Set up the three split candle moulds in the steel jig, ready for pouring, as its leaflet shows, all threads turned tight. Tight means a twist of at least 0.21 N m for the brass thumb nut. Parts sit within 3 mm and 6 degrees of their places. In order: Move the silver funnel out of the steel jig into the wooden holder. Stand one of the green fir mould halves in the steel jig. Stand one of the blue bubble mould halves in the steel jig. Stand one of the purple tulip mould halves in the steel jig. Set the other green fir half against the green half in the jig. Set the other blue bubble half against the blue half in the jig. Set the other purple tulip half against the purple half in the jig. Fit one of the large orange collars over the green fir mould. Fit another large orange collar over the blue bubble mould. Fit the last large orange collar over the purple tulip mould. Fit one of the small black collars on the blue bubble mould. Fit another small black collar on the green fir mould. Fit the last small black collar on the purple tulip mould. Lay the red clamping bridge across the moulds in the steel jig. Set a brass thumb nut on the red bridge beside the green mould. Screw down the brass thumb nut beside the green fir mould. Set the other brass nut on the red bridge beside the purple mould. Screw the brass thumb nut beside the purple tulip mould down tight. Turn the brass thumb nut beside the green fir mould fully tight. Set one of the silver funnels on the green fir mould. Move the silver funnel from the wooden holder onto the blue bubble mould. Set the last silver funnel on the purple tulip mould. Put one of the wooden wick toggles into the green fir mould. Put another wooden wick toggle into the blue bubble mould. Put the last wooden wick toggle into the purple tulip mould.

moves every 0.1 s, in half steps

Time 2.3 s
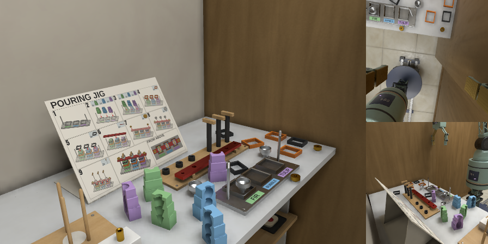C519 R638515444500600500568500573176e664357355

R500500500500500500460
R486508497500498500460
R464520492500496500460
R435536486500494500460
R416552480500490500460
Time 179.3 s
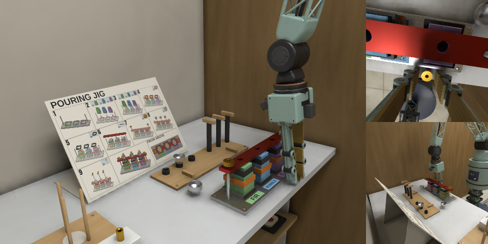C519 R577606439510599490568500574039e593410418

hold
R500500500500500500476
hold
hold
hold
hold
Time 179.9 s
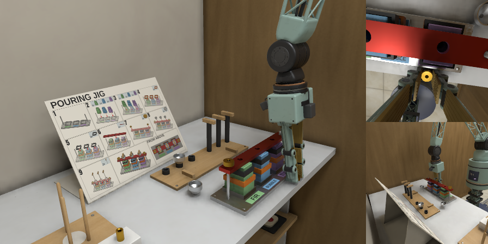C519 R577606439510599490568500574025e593410418

hold
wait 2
R500470500500498500500
R499438502500496500500
R500406504502486501500
R498396512501474503500
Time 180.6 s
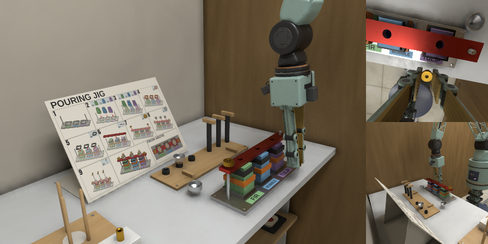C519 R577591439510599493562500579025e598401412

R497402519499458502500
R494420524499446502500
R492446527501436503500
R494460528501428503500
R493478530503426504500
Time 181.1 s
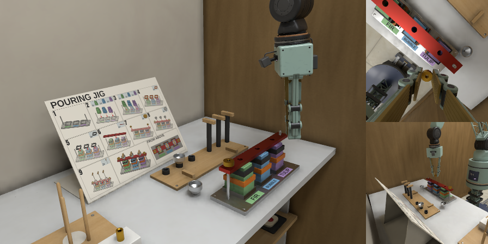C519 R575574446509600498510501600025e607389402

R493486530504426502500
R495494531504426500500
R493498530504426500500
R493500530504426497500
R495500531505426496500
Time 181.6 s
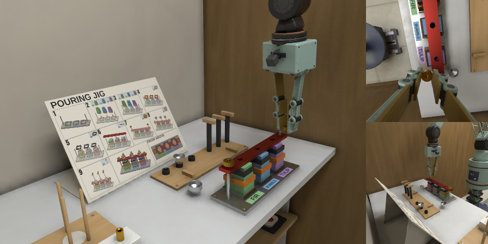C519 R573573454508600506443500582025e608389401

R493500535505428496500
R492502536505434496500
R495504531504450497500
R496508525504468497500
R497504514503484499500
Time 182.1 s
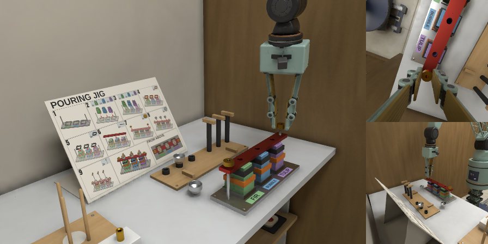C519 R572574462507599512412500548025e607390404

hold
hold
hold
R501502498
R501504498
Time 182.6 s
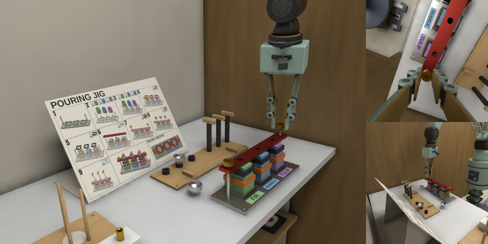C519 R572574462507599512412500547025e607390404

R500508500
R500510500
R500510500
R500510500
R500508500
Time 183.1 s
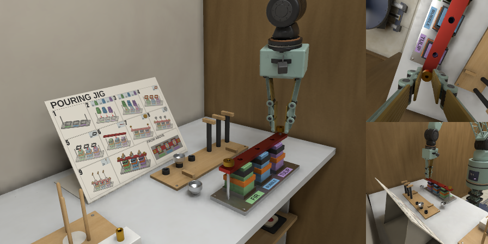C519 R572576462507599512412500547025e606392405

R500510500
R500508500
R500506500
R500500500
hold
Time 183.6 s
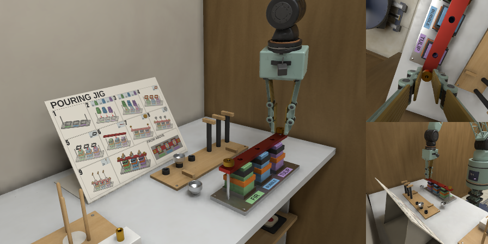C519 R572578462507599512412500547025e605393406

hold
hold
hold
hold
R500500500500500500511
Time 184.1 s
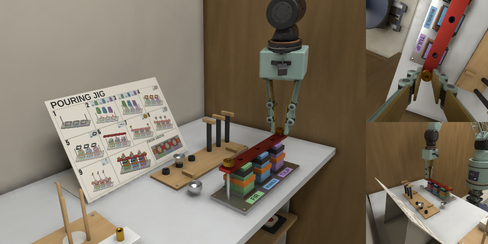C519 R572578462507599512412500547025e605393406

hold
hold
hold
hold
hold
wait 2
